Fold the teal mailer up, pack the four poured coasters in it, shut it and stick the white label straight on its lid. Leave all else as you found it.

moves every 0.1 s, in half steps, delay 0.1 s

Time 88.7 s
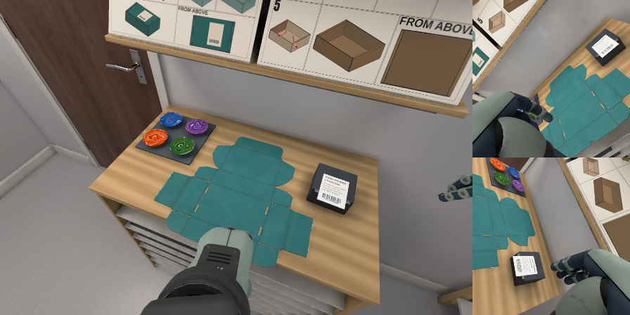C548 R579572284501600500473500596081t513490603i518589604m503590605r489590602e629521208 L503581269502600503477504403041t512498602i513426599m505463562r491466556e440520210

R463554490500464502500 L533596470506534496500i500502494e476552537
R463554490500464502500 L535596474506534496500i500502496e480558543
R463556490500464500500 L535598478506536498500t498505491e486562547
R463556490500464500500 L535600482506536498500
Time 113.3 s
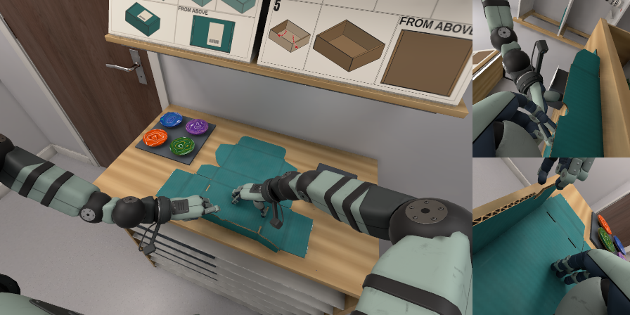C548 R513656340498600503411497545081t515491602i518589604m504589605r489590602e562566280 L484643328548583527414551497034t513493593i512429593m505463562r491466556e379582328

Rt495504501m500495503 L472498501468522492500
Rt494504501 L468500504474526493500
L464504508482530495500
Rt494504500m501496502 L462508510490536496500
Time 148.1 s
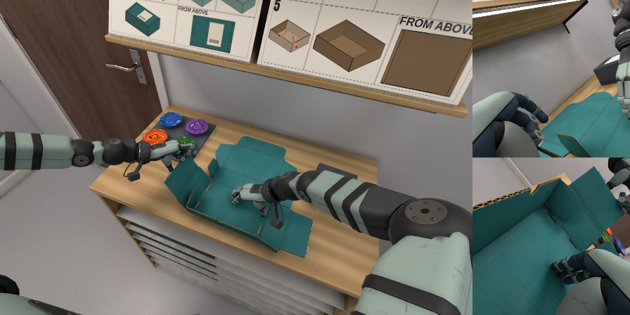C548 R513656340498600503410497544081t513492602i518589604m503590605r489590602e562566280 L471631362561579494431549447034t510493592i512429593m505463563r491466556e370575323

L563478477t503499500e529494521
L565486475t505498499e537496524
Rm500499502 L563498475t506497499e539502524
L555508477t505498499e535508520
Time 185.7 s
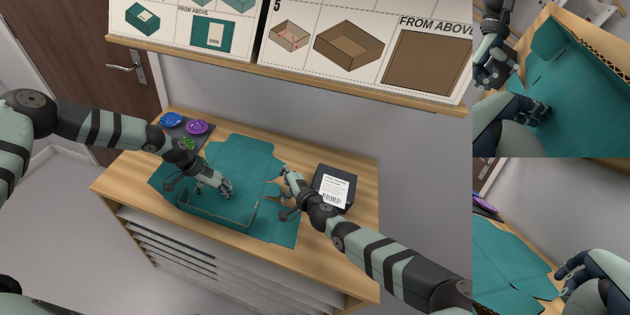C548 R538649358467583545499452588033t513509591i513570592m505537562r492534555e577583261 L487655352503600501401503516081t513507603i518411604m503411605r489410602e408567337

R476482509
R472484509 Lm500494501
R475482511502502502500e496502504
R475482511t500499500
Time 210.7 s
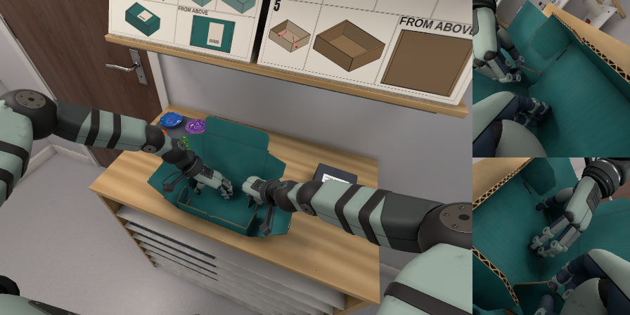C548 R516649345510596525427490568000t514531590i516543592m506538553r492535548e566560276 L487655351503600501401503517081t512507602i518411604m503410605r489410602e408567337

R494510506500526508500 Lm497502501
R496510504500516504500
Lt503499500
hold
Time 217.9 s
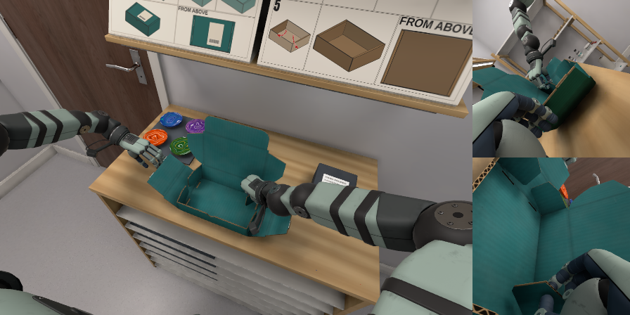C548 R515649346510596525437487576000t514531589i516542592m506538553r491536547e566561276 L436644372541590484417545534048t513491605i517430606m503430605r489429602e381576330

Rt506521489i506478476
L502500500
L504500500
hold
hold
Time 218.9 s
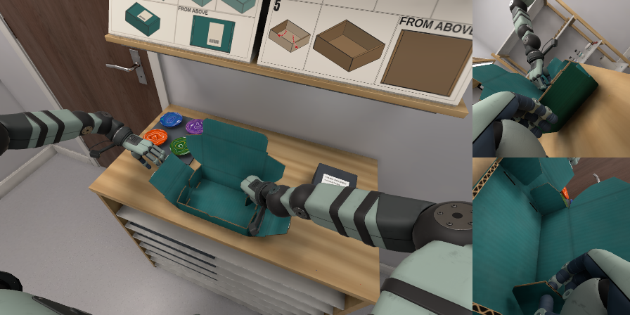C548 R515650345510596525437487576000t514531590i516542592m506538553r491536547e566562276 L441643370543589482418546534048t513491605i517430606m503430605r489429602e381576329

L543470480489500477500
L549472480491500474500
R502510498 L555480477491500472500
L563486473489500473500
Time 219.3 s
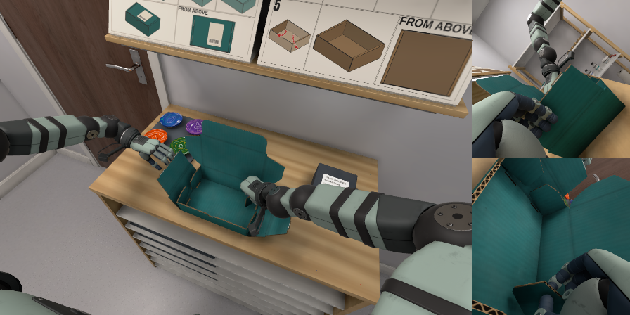C548 R515650345510596525437487576000t514531590i516542592m506538553r491536547e566562276 L451637365557579476427562530048t513491605i517430606m503430605r489429602e380583328

L565498471491500476500
L563506473493500482500
L555516475498500494500
L547520480502498504500
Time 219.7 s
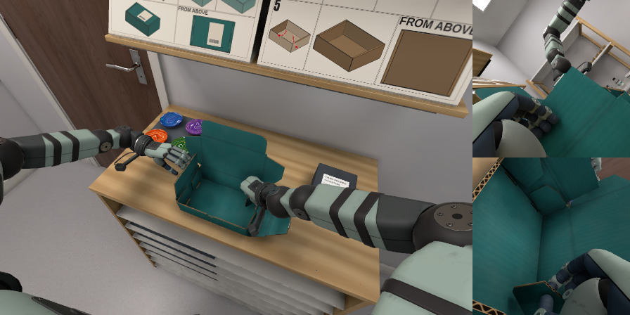C548 R515650345510596525437487576000t514531590i516542592m506538553r491536547e566562276 L465637360568568471438574526048t513491605i517430606m503430605r489429602e384590328

L533518484505500512500
L521514489507500518500e510484509
Re502512500 L518512491509500522500
L514512491509500522500
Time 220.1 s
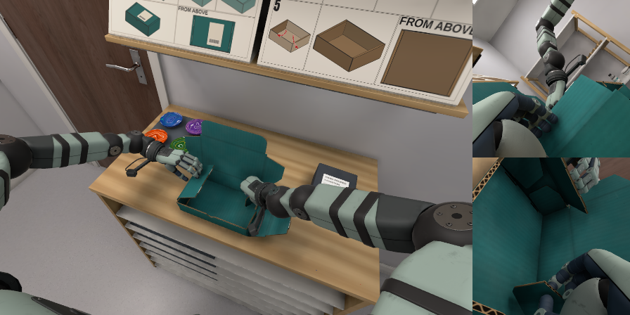C548 R515650345510596525437487576000t514531590i516542592m506538553r491536547e566562276 L471640357562574474431567528047t513491605i517430606m503432605r489429602e385587330

L514510493509500522500m500498501
L512508495507500522500
L512508495507500520500
L512508495509500520500
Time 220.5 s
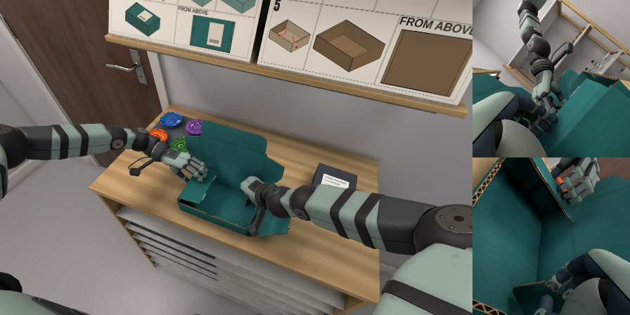C548 R515650345510596525437487576000t514531590i516542592m506538553r491536547e566562276 L473642356550584479422554532048t513491605i517430606m503430605r489429602e387581332

hold
hold
hold
Ri507478475 L502498498505502514500t500498500r500502500
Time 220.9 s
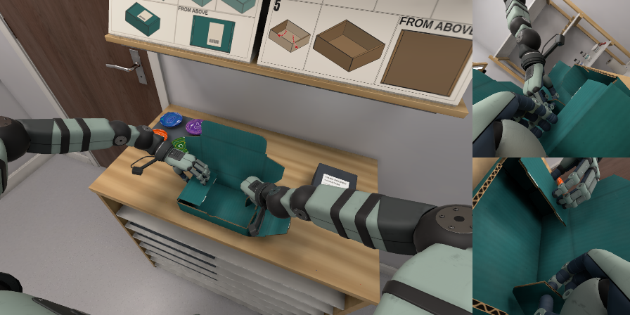C548 R515650345510596525437487576000t514531590i516542592m506538553r491536547e566562276 L474643356544588482419547533049t513491605i517430606m503429605r489429602e388579332

L504496496509502528500t500495500r500505500
L506494496514500533500
L504496496514500533500t500499500
L504496498514500533500t500493499i500504499m500503499r500502500
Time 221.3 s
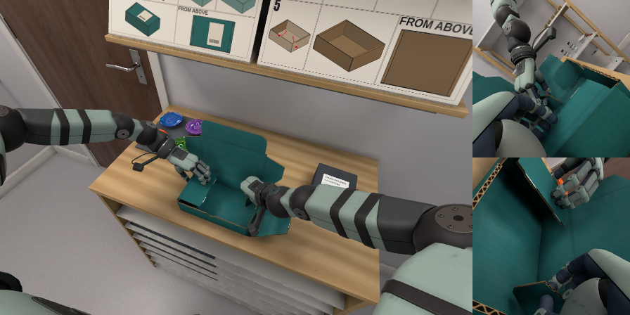C548 R515650345510596525437487576000t514531590i516542592m506538553r491536547e566562276 L474643356527596489412529537046t513488605i517430606m503429605r489434602e392570334

L504496498514500533500t500492499i500505499
L504496500514500533500t500491499i500506500m500505500r500502500
L504496500514500533500t501491499i500506500m500505500r500502500
L504498498514500535500t501490499i500507500m500506500r500503500
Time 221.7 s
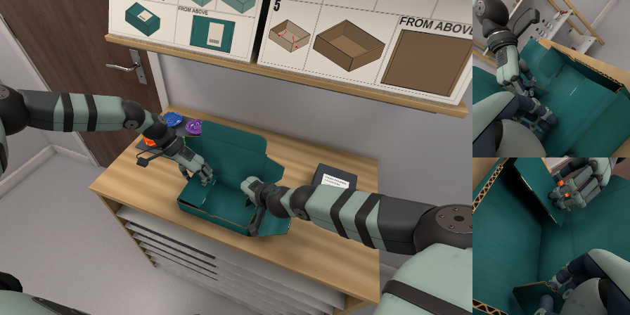C548 R515650345510596525437487576000t514531590i516542592m506538553r491536547e566562276 L474642356503600499408503538039t513484604i517433605m503431605r489435602e401561335

L504498498516500537500t501489498i500508499m500506499r500503500e560470503
L506500498516500537500t501488497i500508499m501506499r500503500
L506500498516502535500t501486497i500509499m501506500r500503500
L506500498516502535500t501485497i500509499m500505500r500503500
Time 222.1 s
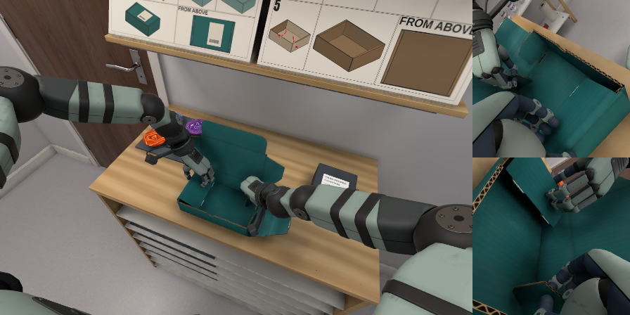C548 R515650345510596525437487576000t514531590i516542592m506538553r491536547e566562276 L474642356476597510410474537031t513480604i517438605m503436604r489439602e413554335

L508498496514500533500t500489498i500506499r500503500
L508498496509500522500t500494499i500502500m500501500
Lt499497499i500500499
Lt499498499i500499500m500499500
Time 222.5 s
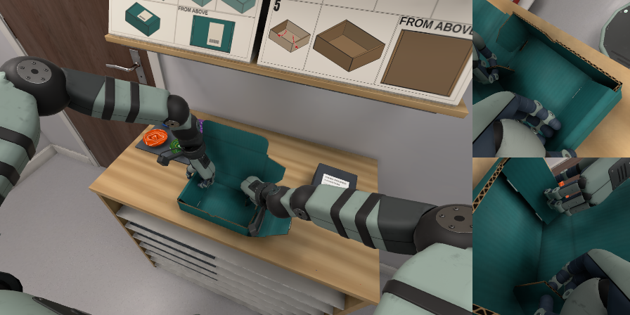C548 R515650345510596525437487576000t514531590i516542592m506538553r491536547e566562276 L474642356458589517418455534027t514480604i518441605m503439605r489442602e423551334

Lt499497499i500501500m500501500r500501500
Lt500498500i500500501r500503500
Lt500499500
L498506500498500498500t500497500
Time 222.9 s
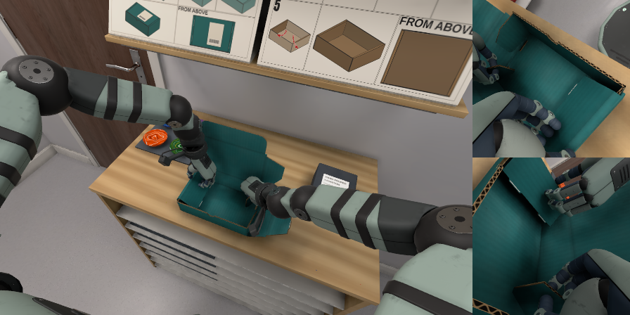C548 R515650345510596525437487576000t514530590i516542592m506538553r491536547e566562276 L474642356458589518418455534025t513478604i518441605m504440605r490444602e424551334

L494520500496500490500t500498500
L492536502491500480500
L490548502487500473500t500497500
L490544502487500471500t500496499
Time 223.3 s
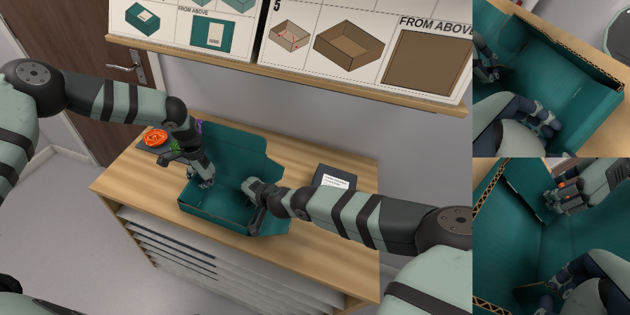C548 R515650345510596525436487576000t514530590i516542592m506538553r491536547e566562276 L474646356466593514414463536029t513482605i518441605m504440605r490445602e417556336

L492528500491500480500r500499500
Lt500498500
hold
L502500498500500498500r500499500
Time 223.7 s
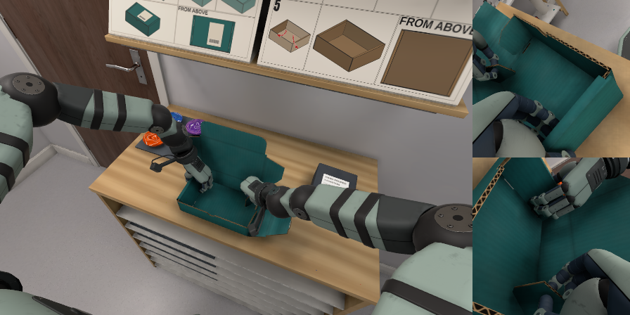C548 R515650345510596524437487576000t515530590i516542592m506538553r491536547e566562276 L473651357477597509411475537027t513480604i518441605m504440605r489444602e413559337

Lt500499500i500499500
hold
hold
Rt506521490 Lr500499500
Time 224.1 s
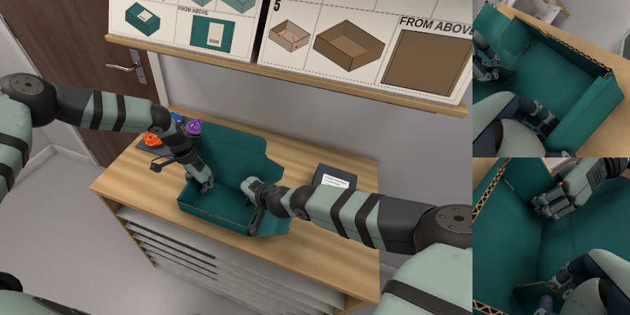C548 R515650345510596524436487576000t514530590i516542592m506538553r491536547e566562276 L473651356478597509410476537028t512480605i518440605m504440605r489443602e412560337

L498502498t501492498i500504499m500502500r500501500
L494502500498500496500t502479494i500511498m500505499r500502500
L490500502495500488500
L490498502491500476500t502480493i500511497m500506498r500502500
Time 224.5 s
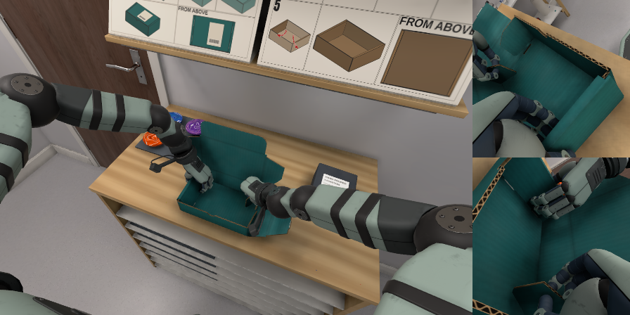C548 R515650345510596524436487576000t515530590i516542592m506538553r491536547e566562276 L472651357480598508410478538021t513475604i518443605m503442605r489444602e410560337

L490498502486498469500t502482494i499512497m500507498r500503499
L490498502484498467500t502482494i499513496m500507498r500504499
L490498502486500467500t502483494i499513496m500507498r501504499
L492498502486500465500t502482493i500513496m500507498r501504499
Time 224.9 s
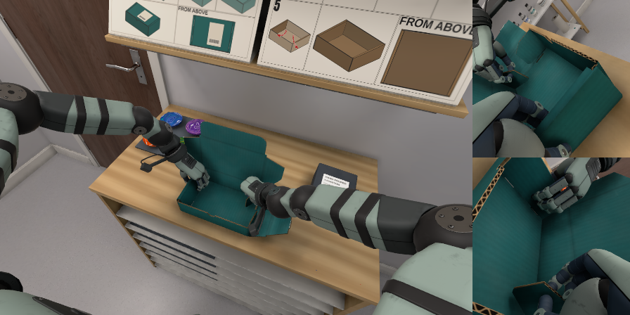C548 R515650345510596524436487576000t515530590i516542592m506538553r491536547e566562276 L471651357502600498408503538013t513470603i517445605m503445604r489445602e399567336

L496498502489500471500t502482493i500514496m500507498r501504499
L498498500493500484500t502482493i500513496m500507498r500504499
Lt502483492i499513495r500501500
Lt502481491i499515494m501506498r500502500
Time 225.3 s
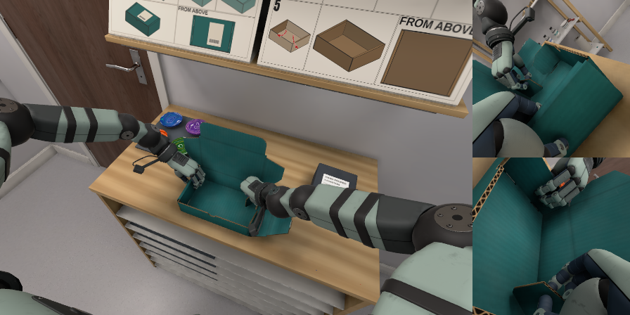C548 R515650345510596524437487576000t515530590i516542592m506538553r491536547e566562276 L470650358519598491410521537004t513466602i518449604m503449604r490448601e394571335

L504498498502500504500t502479490i499515494m501507498
L506498498507500516500i499516494r500503499e516490507
L508498496511500525500t502477488i498517493m500508497
L508498496513502529500t503476487r500503499
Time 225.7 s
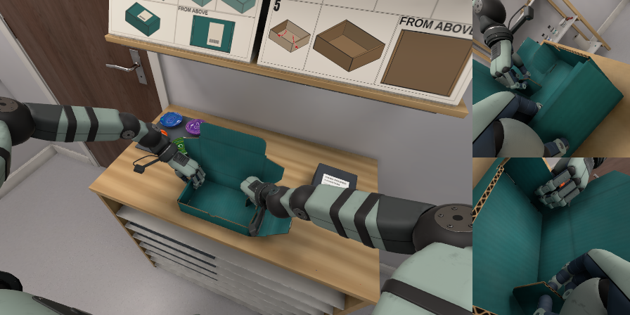C548 R515650345510596524436487576000t515530590i516542592m506538553r491536547e566562276 L470650358512599495408513538004t513466602i518450604m504450604r490449601e397569335

L506498496511504527500t503474486i500518492m500508496
L504500498507502516500t504472485
hold
Lt505470483i503518492m501508497
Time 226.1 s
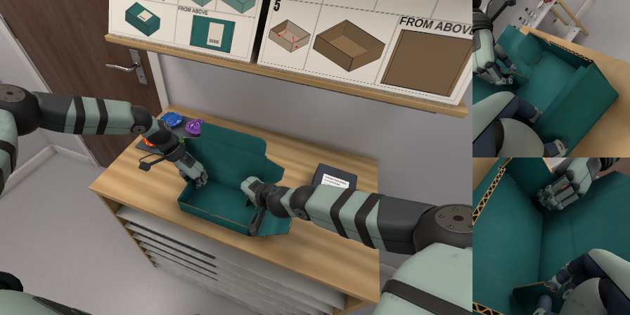C548 R515650345510596524436487576000t515530591i516542592m506538553r491536547e566562276 L471650357497600501408497540004t512467603i513451604m503451603r490450601e402565336

Lt505469482i503519491
Lt505468481m500509496r500502500
L500500498
Rt503512495i504487488 Lt505467479i499520490
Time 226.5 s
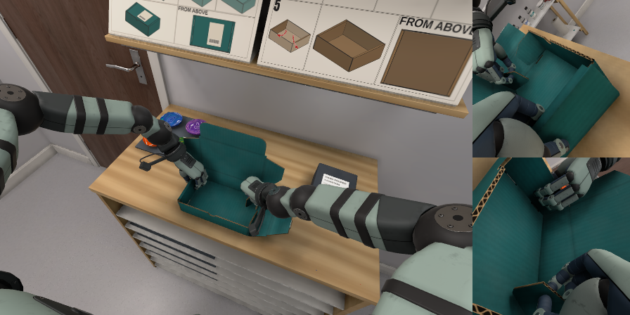C548 R515650345510597524436487576000t515530591i516542592m506538553r491536547e566562276 L471650357497600501408497539003t513467603i517451604m503451604r490450601e402565336

Rt501500500i500499500 Lr500503499
Rt500499500i500501500
Rt500499500
Rt500499500i500502501
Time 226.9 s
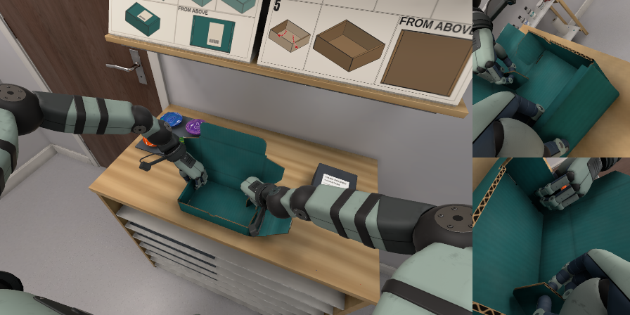C548 R515651345510597524436487576000t515529591i516542592m506538553r491536547e566563276 L471650357497600501408497540003t513467603i517451604m502451604r490451601e402565336

Rt500498500
Rt500495501i499505501m500500501
Rt499490500i498511500m500498504r500499504
Rt499490500i498512499m500499508
